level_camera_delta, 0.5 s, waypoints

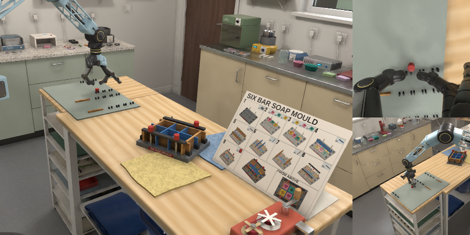R -420 627 1842, 0 100 -1, 89 0 45, 24, tips 0 -25 158, 30 124 157, 0 23 161, -30 124 157. Camera 681, 2 40 92, 100 -5 0

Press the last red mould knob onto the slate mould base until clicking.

R501525500501500500507t500497500m500504499r500499500
